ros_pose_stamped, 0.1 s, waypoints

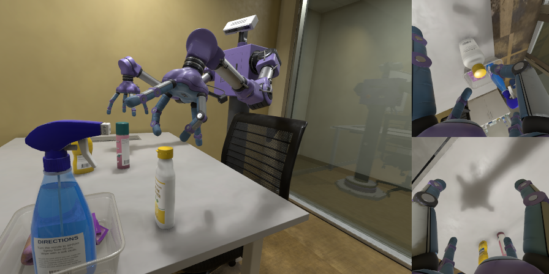R 705 -203 234, 0 0 -100, -4 100 0, 195, tips 0 -110 179, 109 0 179, 0 109 179, -109 0 179. L 772 583 254, 41 18 -89, -41 91 0, 70, tips 0 45 179, 144 0 159, 0 -45 178, -144 0 159. Camera 981 1061 353, -55 -81 -20, -84 55 6
right_pose: {position: {x: 0.7049, y: -0.2029, z: 0.2337}, orientation: {x: -0.018, y: 1.000, z: 0.000, w: 0.000}}
right_gripper: {position: 0.1954}
right_thumb: {thumb_x: 0.0000, thumb_y: -0.1096, thumb_z: 0.1789}
right_index: {index_x: 0.1094, index_y: 0.0000, index_z: 0.1790}
right_middle: {middle_x: 0.0000, middle_y: 0.1094, middle_z: 0.1790}
right_ring: {ring_x: -0.1094, ring_y: 0.0000, ring_z: 0.1790}
left_pose: {position: {x: 0.7715, y: 0.5831, z: 0.2542}, orientation: {x: -0.203, y: 0.951, z: 0.047, w: 0.226}}
left_gripper: {position: 0.0697}
left_thumb: {thumb_x: 0.0000, thumb_y: 0.0446, thumb_z: 0.1790}
left_index: {index_x: 0.1441, index_y: 0.0000, index_z: 0.1594}
left_middle: {middle_x: -0.0002, middle_y: -0.0447, middle_z: 0.1785}
left_ring: {ring_x: -0.1440, ring_y: 0.0000, ring_z: 0.1595}

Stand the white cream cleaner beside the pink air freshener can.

right_pose: {position: {x: 0.7047, y: -0.2026, z: 0.2340}, orientation: {x: -0.017, y: 1.000, z: 0.000, w: 0.000}}
left_pose: {position: {x: 0.7803, y: 0.5856, z: 0.2312}, orientation: {x: -0.200, y: 0.952, z: 0.046, w: 0.228}}
left_gripper: {position: 0.0701}
left_thumb: {thumb_x: 0.0000, thumb_y: 0.0450, thumb_z: 0.1785}
left_index: {index_x: 0.1455, index_y: 0.0000, index_z: 0.1585}
left_middle: {middle_x: -0.0002, middle_y: -0.0448, middle_z: 0.1784}
left_ring: {ring_x: -0.1467, ring_y: 0.0000, ring_z: 0.1568}
